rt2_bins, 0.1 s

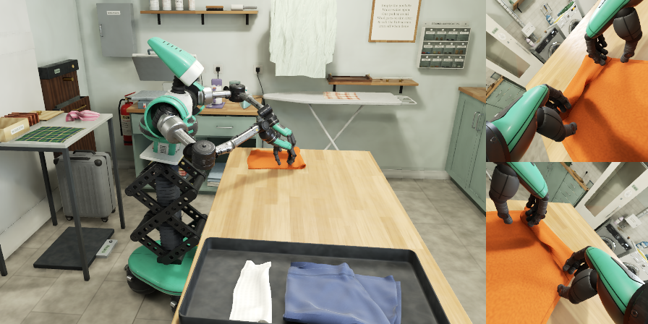R 582 -101 177, 9 2 -100, 93 36 9, 30, tips 15 24 124, 21 69 125, 4 70 125, -13 69 121, -28 72 109. L 581 66 179, 9 -3 -100, -93 36 -9, 30, tips 15 -24 124, 21 -69 125, 5 -69 125, -13 -70 122, -28 -72 109. Base. Camera 605 -1904 879, -11 92 -37, 99 12 0

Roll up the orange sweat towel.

0 130 128 133 128 129 128 155 128 124 128 128 132 128 128 131 128 128 132 128 128 131 128 129 128 133 128 129 128 156 128 131 128 128 125 128 128 124 128 128 125 128 128 125 128 128 128 128
